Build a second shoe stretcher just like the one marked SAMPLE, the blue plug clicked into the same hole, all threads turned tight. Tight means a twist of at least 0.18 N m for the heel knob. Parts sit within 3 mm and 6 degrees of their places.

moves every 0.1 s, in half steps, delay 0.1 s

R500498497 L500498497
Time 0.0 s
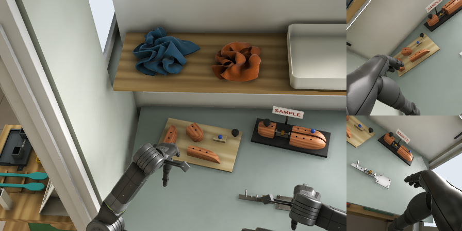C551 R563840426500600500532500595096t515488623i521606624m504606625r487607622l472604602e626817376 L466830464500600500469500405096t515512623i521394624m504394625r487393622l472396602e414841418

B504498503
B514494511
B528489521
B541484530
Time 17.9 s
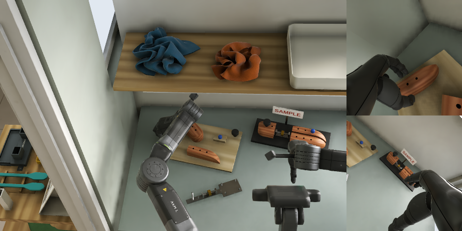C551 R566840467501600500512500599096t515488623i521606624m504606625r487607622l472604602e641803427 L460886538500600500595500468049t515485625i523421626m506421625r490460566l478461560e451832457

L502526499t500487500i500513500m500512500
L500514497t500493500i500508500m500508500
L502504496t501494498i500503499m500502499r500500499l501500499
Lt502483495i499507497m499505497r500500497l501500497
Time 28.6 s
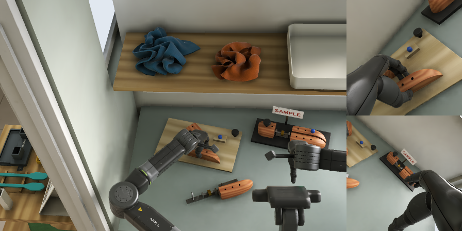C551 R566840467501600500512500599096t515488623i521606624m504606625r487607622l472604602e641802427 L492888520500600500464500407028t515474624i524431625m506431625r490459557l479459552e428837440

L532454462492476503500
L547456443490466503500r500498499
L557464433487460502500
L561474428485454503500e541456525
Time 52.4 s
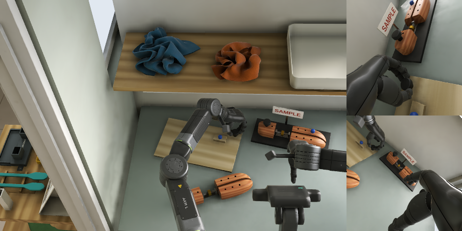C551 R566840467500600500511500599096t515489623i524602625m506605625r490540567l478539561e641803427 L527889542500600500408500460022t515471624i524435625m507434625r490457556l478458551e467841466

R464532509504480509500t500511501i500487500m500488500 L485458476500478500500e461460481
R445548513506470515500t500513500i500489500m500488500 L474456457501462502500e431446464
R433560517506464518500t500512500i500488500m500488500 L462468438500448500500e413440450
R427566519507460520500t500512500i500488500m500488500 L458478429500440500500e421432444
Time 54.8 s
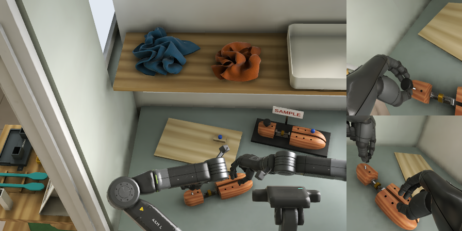C551 R523878480462591488438484577013t515532624i524561625m506561625r490540566l479539560e634843449 L481872471500600501589500454022t515471624i524435625m506434625r490457556l478458551e432813431

R502498499
hold
L502496499498500501500
Lt500492498i499504499m501506497
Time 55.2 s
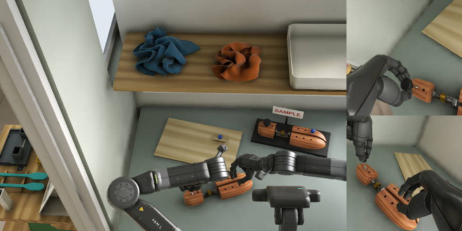C551 R523878480462591488438484577013t515532624i524561625m506561625r490540566l479539560e634843449 L481872471500600500589500455022t515471624i524435625m506434625r490457556l478458551e432813432

hold
hold
R502496496
R504496495 L503498498
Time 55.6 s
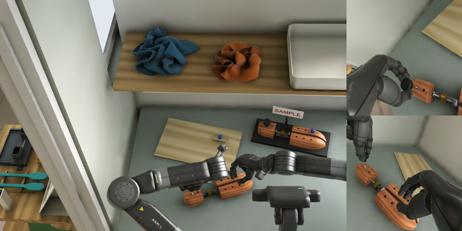C551 R523878480462591488438484577013t515532624i524561625m506561625r490540566l479539560e634843449 L481872471500600500589500455022t515472624i524435625m507434624r490457556l478458551e432813432

hold
hold
hold
L502506499
L502514499
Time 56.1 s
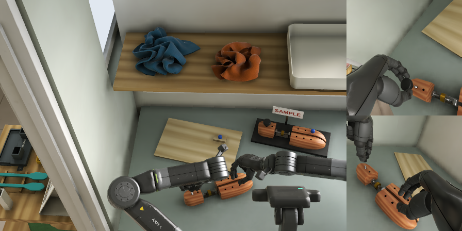C551 R523878480462591488438484577013t515532624i524561625m506561625r490540566l479539560e635843449 L482872471500600500589500455022t515472624i524435625m507434624r490457556l478458551e432813432

L500518500
L500514500
L500508497
hold
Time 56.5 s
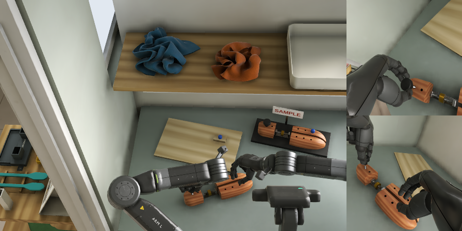C551 R523878480462591488438484577013t515532624i524561625m506561625r490540566l479539560e635843449 L481875471500600500589500455022t515472624i524435625m507434624r490457556l478458551e432815433

hold
hold
L502500499
L502502499
L502506499
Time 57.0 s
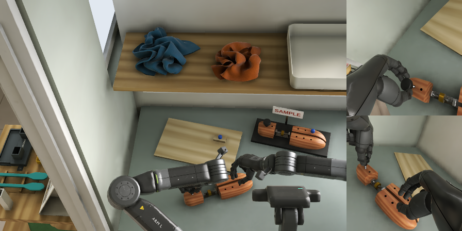C551 R523878480462591488438484577013t515532624i524561625m506561625r490540566l479539560e635843449 L481876471500600500589500455022t515472624i524435625m507434624r490457556l478458551e432815433

L502506499
L502508499
L502506496
L502506496
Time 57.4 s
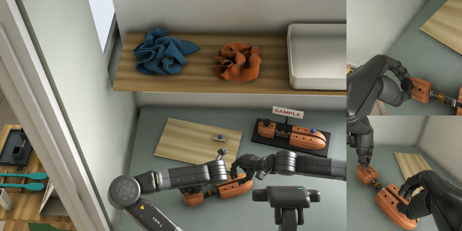C551 R523878480462591488438484577013t515532624i524561625m506561625r490540566l479539560e635843449 L481878471500600500589500455022t515472624i524435625m507434624r490457556l478458551e432816434

L500504497
L502502499
hold
Lt500491498m499505499
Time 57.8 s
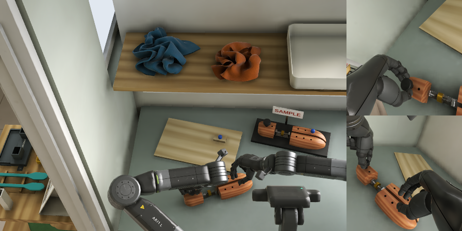C551 R523878480462591488438484577013t515532624i524561625m506561625r490540566l479539560e635843449 L481879471500600500589500455022t515472624i524435625m506434625r490457556l478458551e432816434

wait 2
R502512499 L500496497500546500500t501485496i499507498m500508497l500500501e469516471
R501526502 L502496496500592500500t502480494i499509497m500510496
R500532500 L502496496502620499500e408590416
R499526498 L500496497502622499500t501480494i498510497m499511496
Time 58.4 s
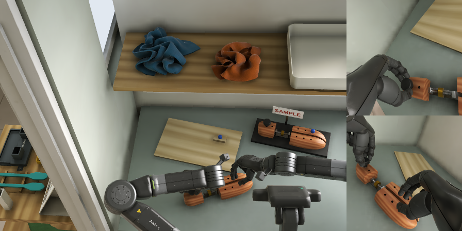C551 R523881480462591488438484577013t515532624i524561625m506561625r490540566l479539560e634845449 L481879471500600499566499425021t516471624i524436625m506435625r490457556l478458551e422824425

R500518497 L500496500502618499500
R503516498 L502496499502616499500t500481494m500509496l500500499
R503512498 L503496498502612499500t499483495i499509498
L502496499502608499500i499508498m500508497
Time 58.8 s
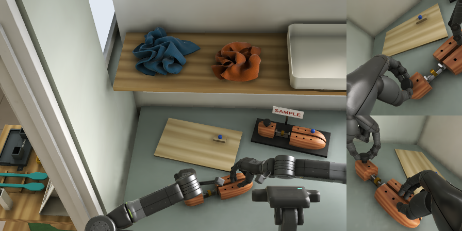C551 R523884480461591488438484577011t516534624i524561625m506561625r490540566l479539560e635847449 L481879471500600499484499401021t515471624i523436625m506435624r490457556l478458551e410844407

L500496500502608499500t500484496i499507498l501500500
L500496500502606499500t500485496m500507497
Rt498498501 L502496499502608499500t500491498i500504499m500505498
L502496499502610499500t500498500i500501500m500501500l499500500
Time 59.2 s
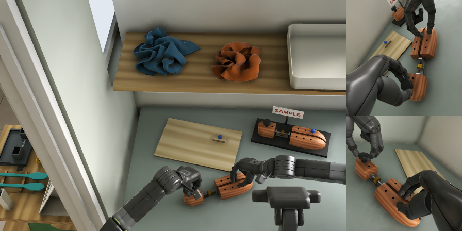C551 R523884480461591488438484577011t517534624i524561625m506561625r490540566l479539560e635847449 L481879471500600499429499430021t515472624i523436625m506435625r490457556l478458551e409848403

Rt497497501 L503496500502596499500t500501500i500499500m500499500
L503496500502528499500i500498500m500498500
L502498499500452500500t499501499i500498500m500497500
Rt496497501 L499498496500404500500t499501499i500497500m500497500
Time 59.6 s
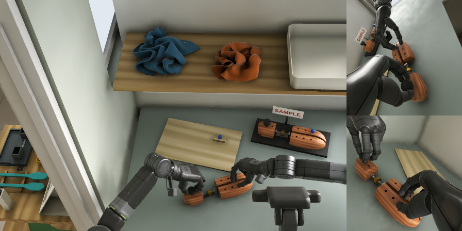C551 R523884480461591488438484577012t517534624i524561625m506561625r490540566l479539560e635847449 L481879471500600500410500457026t515475625i523434625m506433625r490457556l477458551e410847406

Rt496496501 L502498496500392500500m500499500
Rt496496501 L502498499501392502500r500501501l501500501
L503498500501394502500
Rt496495501 L503496500500392500500e514460542
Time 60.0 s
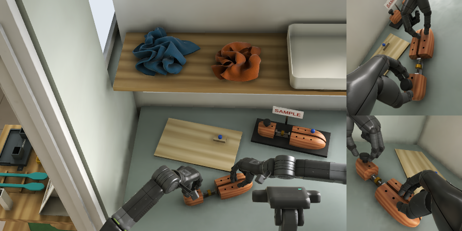C551 R523884480461591488438484577011t516534624i524561625m506561625r490540566l479539560e635847449 L481879471500600500453500412029t515476624i523432625m506432625r490457556l477458551e409848404

L502496499500392500500r500500501l500501501
L502496499501388502500e540418588
Rt496495501 L503500498500384503500
L500498500500380503500t500498500i500501500m500499500r500502509l502502508
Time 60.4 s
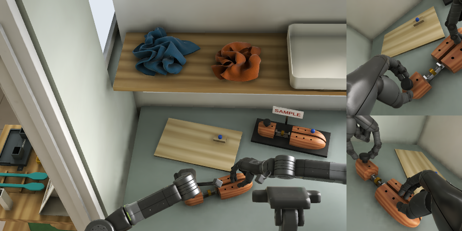C551 R523884480461591488438484577012t516534624i524561625m506561625r490540566l479539560e635847449 L481879471500600500534500406029t515476624i523432625m506431625r490457557l477459552e416834419

Rt496494501 L502498499498378501500t500496500i500503500e584418604
Rt495494501 L500498497498392501500e581420577
L500496497500468503500t500497500i500499500l500500501
L500496497498554501500t500498500i500501500m500502500
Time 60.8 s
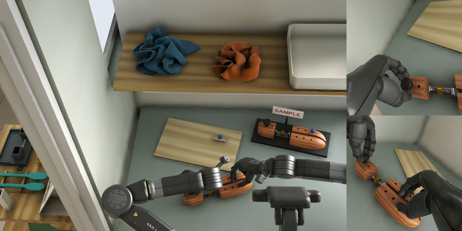C551 R523884480461591488438484577012t516534624i524561625m506561625r490540566l479539560e634846449 L482878471500600500582500443025t515472624i523433625m506431625r490460566l479461560e428821433

L499498496499608498500t501490498i499505499m500506499r500500497l500500498
R500510497499500498500t494494501 L498498497500620500500t501486496i499508498m500508498l501500497
L500498497501620502500t501485495i499509497m500507497r500500497
Rt495493501 L502500499501616502500t501482494i499510497m500508497r500500497l501499497
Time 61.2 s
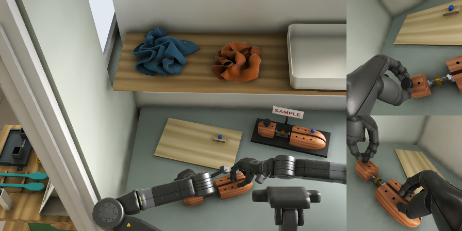C551 R523884480461591487438484577012t515534624i524561625m506561625r490540566l479539560e634846449 L481878471500600499522499402021t516470623i523434625m506433625r490460563l479461557e414836416

L502498499502612499500r500500497
L502498499500610497500t501481494i499511497m500509497r500500497l500500498
L503498500500608497500r500500497l500500498
Rt496493501 L503498500502608499500l500500498
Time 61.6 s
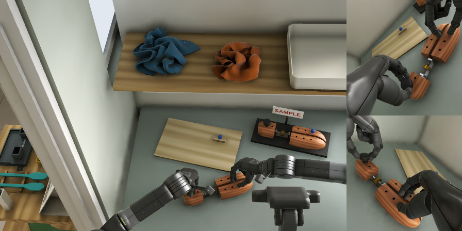C551 R523884480461591487438484577012t515533624i524561625m506561625r490540566l479539560e635846449 L481879471499600499458499409020t515470624i524435625m506434624r490460560l479460555e409848403

L503498500502608499500t501487496i499507498m500506498
Rt496493501 L503498500502608499500t500497499i500501500m500501500r500500501l500500501
L504498499500596497500t501500500i500499500m500499500
L503498498500528500500t500501500i500498500m500498500
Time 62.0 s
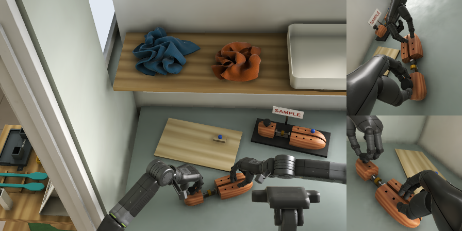C551 R523884480461591487438484577012t515533624i524561625m506561625r490540566l479539560e635846449 L481878471500600500406500467023t516473624i524435625m506434625r490460559l479460554e410846407

L503500498500450500500i500497500m500497500
Rt495493501 L502500496500404500500m500499500
L502498496500394500500
Rt495492501 L502498499501392502500
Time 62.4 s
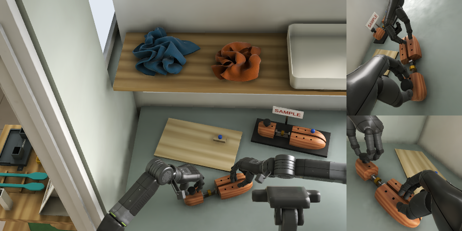C551 R523884480461591487438484577012t515533624i524561625m506561625r490540566l479539560e635847449 L481879471500600500425500434026t515473624i524432625m506432625r490460560l479460554e409849402

L503498500501394502500
Re497506502 L503498500500394500500e512458543
L502498499500392500500
Rt495492502 L499496498500384503500
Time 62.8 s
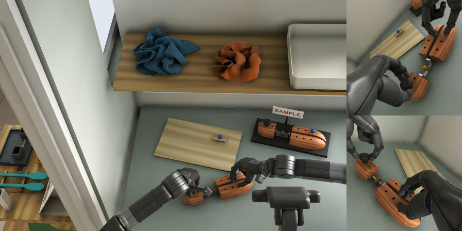C551 R523884480461591487438484577012t515533624i524561625m506561625r490540566l479539560e635847449 L482879471501600499484500401026t515473624i524432625m506431625r490460560l479460554e411843409

L502496499500378503500
L503498500500380503500t500499501i500501501m500499501r500500506l500501505
L502498499500378503500t500499500i500499500m501500500e584418604
L500498497500392503500t501491498i499504499m500504499r500500503l500500503e582424578
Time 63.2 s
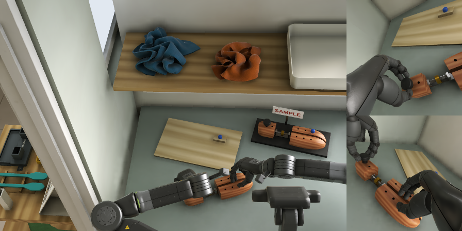C551 R523884480461591487438484577012t515533625i524561625m506561625r490540566l479539560e634847449 L481879471501600500561500421026t515472624i524432625m506431625r490460563l479461557e424826429

L500498497500468503500t502482495i499509498m500509497r500499498l501499498
L502498499498554501500t503478493i498511498m499511497r500500497
Rt494491501 L500498497499610498500i498511497r500500497l501499497
L500498497499620498500t502480493i498512496r500500497l500500498
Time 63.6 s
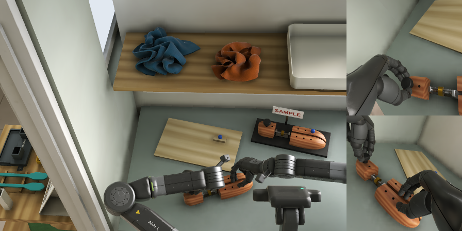C551 R523884480461591487438484577012t515533625i524561625m506561625r490540566l479539560e634846449 L481879471500600500566500425021t515469624i523433625m506434625r491460563l479460556e421827426

L502498499500618500500t501481494i499512497l500500498
L503498498500616500500t501483494i499510497m501507497r499500497l500500498
L503498498502612499500t501484495l500499498
L503498498502608499500t502485495i499508498m500506498r500499497l500499498
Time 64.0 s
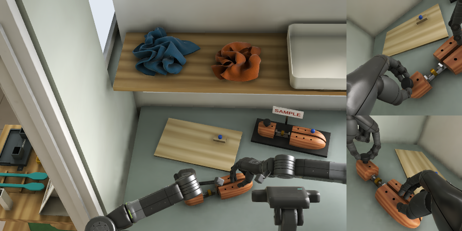C551 R523884480461591487438484577013t514533625i524561625m506561625r490540566l479539560e635846449 L481879471500600499483499401021t514470624i523434625m506434624r490460559l479460553e410845407

L504498499502606499500m500506498l500499498
Rt496492501 L504498499502608499500
L503498500502608499500m500505498r500499499l500499499
L502498499500610500500t502485496i499506499
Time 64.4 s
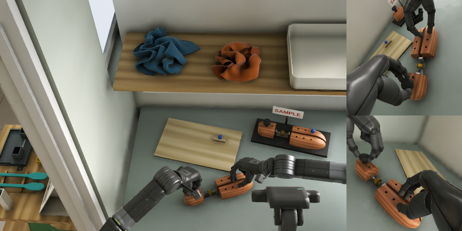C551 R523884480461591487438484577013t514532624i524561625m506561625r490540566l479539560e635847449 L481879471500600500423500437021t514470624i523434625m506435624r490458557l478459551e409849403

Rt497492501 L504498499500604500500r499499499e514466547
L504498499500572500500i499507498m500504499r499499499
Rt497493501 Lt501486496i500506498
hold
